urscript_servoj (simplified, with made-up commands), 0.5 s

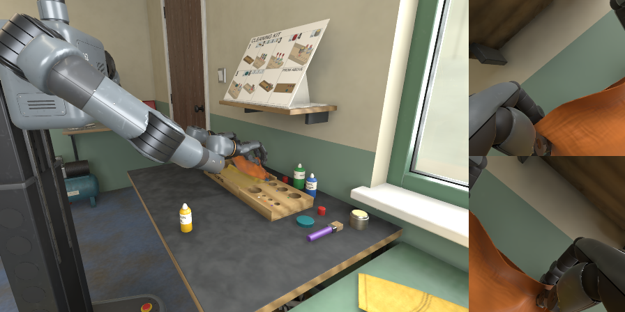R joints 51 20 -83 70 -33 -42 108, 649 114 104, 55 21 -81, 76 29 58, 0, tips 16 39 124, 24 51 125, 6 50 126, -13 48 121. L joints 4 43 -40 100 -43 -56 96, 592 277 104, 55 21 -81, -76 -28 -59, 0, tips 11 -41 123, 23 -46 123, 6 -54 126, -13 -48 121. Torso joints 729. Camera 375 -814 417, 18 94 -29, 98 -19 -1
right: servoj([0.8821, 0.3546, -1.4433, 1.2256, -0.5726, -0.7355, 1.8824])
right: rq_move(255)
right: set_thumb([0.016, 0.039, 0.124])
right: set_index([0.024, 0.051, 0.125])
right: set_middle([0.006, 0.050, 0.126])
right: set_ring([-0.013, 0.048, 0.121])
left: servoj([0.0740, 0.7539, -0.6900, 1.7444, -0.7441, -0.9788, 1.6749])
left: rq_move(255)
left: set_thumb([0.011, -0.041, 0.123])
left: set_index([0.023, -0.046, 0.123])
left: set_middle([0.006, -0.054, 0.126])
left: set_ring([-0.013, -0.048, 0.121])
set_torso([0.729])

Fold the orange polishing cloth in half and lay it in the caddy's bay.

right: servoj([0.8294, 0.3789, -1.4513, 1.2645, -0.6578, -0.7629, 1.9271])
right: set_thumb([0.023, 0.081, 0.100])
right: set_index([0.022, 0.025, 0.111])
right: set_middle([0.006, 0.035, 0.117])
right: set_ring([-0.012, 0.048, 0.121])
left: servoj([0.0239, 0.7406, -0.7082, 1.7467, -0.8366, -0.9874, 1.7345])
left: rq_move(254)
left: set_thumb([0.022, -0.080, 0.100])
left: set_index([0.022, -0.025, 0.111])
left: set_middle([0.006, -0.038, 0.118])
